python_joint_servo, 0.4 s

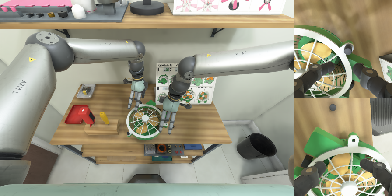R joints 106 32 -117 114 -60 9 0, 460 -100 154, -5 15 -99, -99 14 7, 50, tips 0 -35 144, 23 102 129, 0 33 147, -23 101 131. L joints 101 8 -115 71 -70 26 -52, 579 37 153, -13 -7 -99, 89 -44 -9, 26, tips 0 24 144, 23 -99 132, 0 -20 146, -23 -99 132. Torso joints 774. Base. Head 0 50. Camera 134 -1 696, 64 0 -77, 0 -100 0
right.servo_j([1.858, 0.551, -2.033, 1.994, -1.049, 0.165, -0.002])
right.gripper.move(0.050)
right.move_thumb(0.000, -0.035, 0.144)
right.move_index(0.023, 0.102, 0.129)
right.move_middle(0.000, 0.033, 0.147)
right.move_ring(-0.023, 0.101, 0.131)
left.servo_j([1.755, 0.140, -2.010, 1.241, -1.227, 0.452, -0.912])
left.gripper.move(0.026)
left.move_thumb(0.000, 0.024, 0.144)
left.move_index(0.023, -0.099, 0.132)
left.move_middle(0.000, -0.020, 0.146)
left.move_ring(-0.023, -0.099, 0.132)
torso.move(0.774)
base.move(0.000, 0.000, 0.000)
head.move(0.001, 0.874)

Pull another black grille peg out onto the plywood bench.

right.servo_j([1.872, 0.343, -1.966, 1.906, -1.041, 0.215, 0.030])
right.move_index(0.023, 0.103, 0.130)
right.move_middle(0.000, 0.032, 0.147)
right.move_ring(-0.023, 0.103, 0.129)
left.servo_j([1.754, 0.122, -2.030, 1.206, -1.224, 0.466, -0.961])
left.gripper.move(0.030)
left.move_thumb(0.000, 0.025, 0.145)
left.move_index(0.023, -0.101, 0.130)
left.move_middle(0.000, -0.023, 0.147)
left.move_ring(-0.023, -0.101, 0.130)
